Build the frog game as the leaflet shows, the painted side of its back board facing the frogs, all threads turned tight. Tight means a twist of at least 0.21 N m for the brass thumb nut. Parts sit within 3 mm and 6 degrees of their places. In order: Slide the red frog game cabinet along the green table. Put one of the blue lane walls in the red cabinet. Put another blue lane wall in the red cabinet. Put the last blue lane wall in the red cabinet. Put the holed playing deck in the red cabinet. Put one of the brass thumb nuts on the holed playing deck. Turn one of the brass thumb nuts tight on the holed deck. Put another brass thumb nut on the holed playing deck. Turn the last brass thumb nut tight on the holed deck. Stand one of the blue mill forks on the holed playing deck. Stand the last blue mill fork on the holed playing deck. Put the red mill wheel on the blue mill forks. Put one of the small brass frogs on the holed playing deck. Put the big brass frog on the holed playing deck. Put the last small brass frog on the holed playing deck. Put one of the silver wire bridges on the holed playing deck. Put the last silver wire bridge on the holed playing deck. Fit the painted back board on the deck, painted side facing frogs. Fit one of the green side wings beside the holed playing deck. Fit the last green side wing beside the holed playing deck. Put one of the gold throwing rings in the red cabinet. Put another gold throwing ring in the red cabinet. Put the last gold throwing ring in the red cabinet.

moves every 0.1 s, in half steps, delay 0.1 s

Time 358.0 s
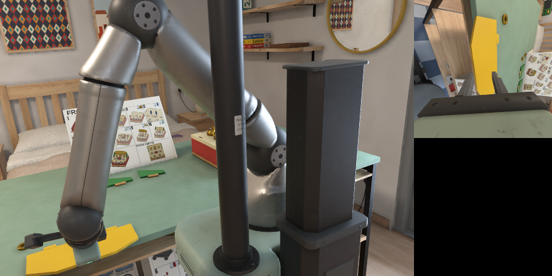C517 R420611412467570563468429562040e472488394

R501510498520500510500
R501518496530500517500
R500522497537500520500
R502524497542500521500
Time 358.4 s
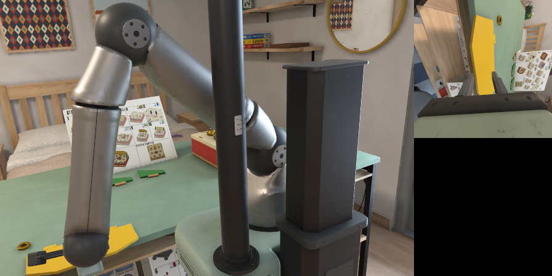C517 R420615411460551576476414546040e466498382

R504522495542500523500
R504522495544500525500e467604436
R504522495543500522500e461604462
R500520503536500519500e468596472
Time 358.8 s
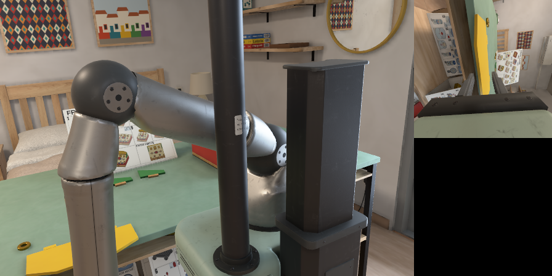C517 R421620410455517588492401515040e459521368

R496514509528500516500e477576483
R489508522516500509500e481548499
R484504533508500503500e485520511
R482500534
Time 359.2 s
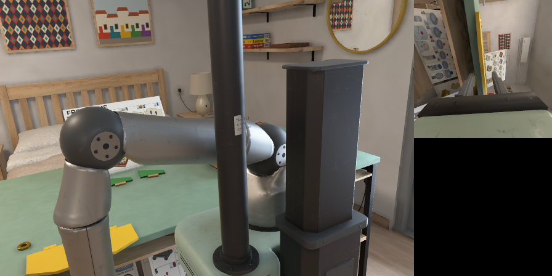C517 R419622415454500589500400500040e455532367

R482502531
R486500527
R490500520
R495500511
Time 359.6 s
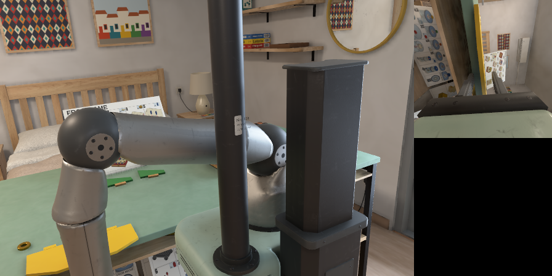C517 R416622421454500589500400500040e453532370

R500500503500500500460
hold
hold
hold
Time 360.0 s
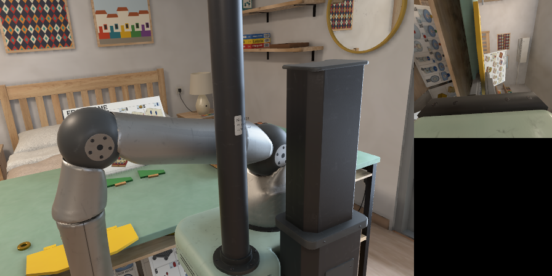C517 R416622421454500589500400500008e453532370

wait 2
R500478500
R500454503497500500500
R508428516490502510500
R516410532480504520500
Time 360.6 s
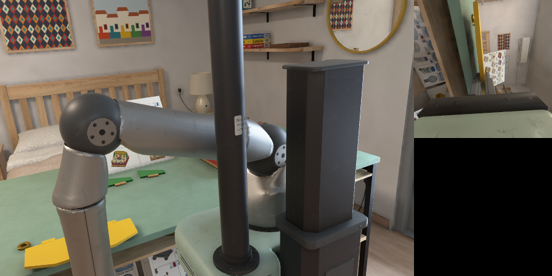C517 R417613422455502589503400504008e456522373

R523400547472506529500
R529398556468508534500
R531398560467508535500
R529396558466508537500
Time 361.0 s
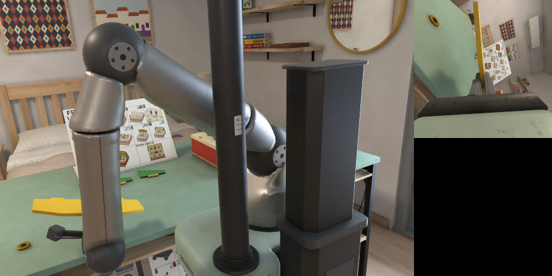C517 R422590434457513589527408527008e468494386

R529398558464508536500
R530404561464508536500
R526422566462512539500
R522446568460514540500
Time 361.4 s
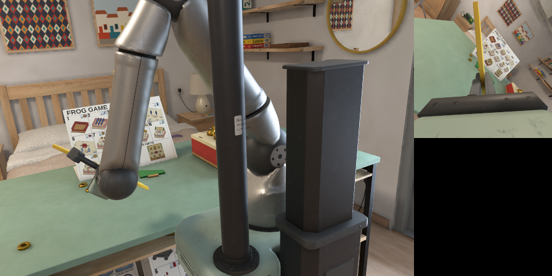C517 R429570448457527586554431548008e492473405

R517470572462518539500
R513490574463520537500
R509500573463520537500
R510502571460522538500
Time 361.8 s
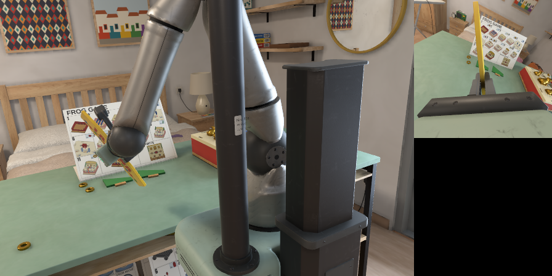C517 R432566464460539583577466554008e504467416

R511504573460524538500
R510504574461526536500
R511502573462528534500
R511502573464530533500
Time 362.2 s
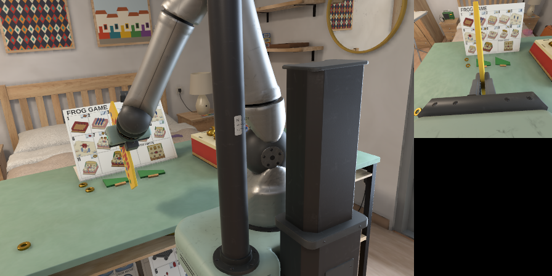C517 R435567481463553576591506540008e511465422

R511504573465530531500
R511502573464532533500
R511502573465534531500
R511502573466536530500
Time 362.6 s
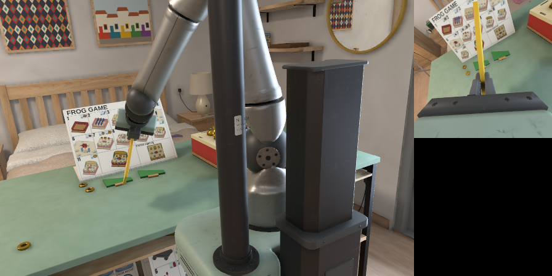C517 R437568497467565568593536511008e512465425

R511502570467538528500
R512502568470538525500
R512502565471536523500
R512502558471536523500
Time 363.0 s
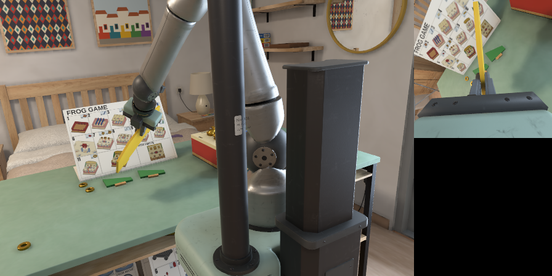C517 R440569512471575560581552474008e507467430

R519500551472540522500
R527502547470544520500
R538502540470546520500
R548502530470546520500
